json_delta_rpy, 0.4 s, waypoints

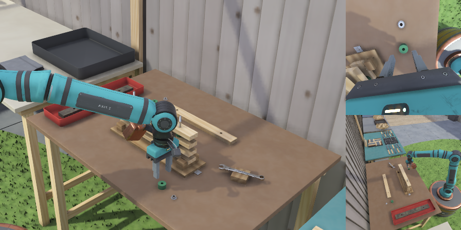R 471 -540 71, 0 0 -100, -97 22 0, 46. Camera -587 -1222 1052, 73 45 -51, 54 -84 3

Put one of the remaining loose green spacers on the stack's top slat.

{"arm": {"position": {"x": -0.7, "y": -1.0, "z": -52.1}, "rotation": {"roll": 0.0, "pitch": 0.1, "yaw": 0.5}}}
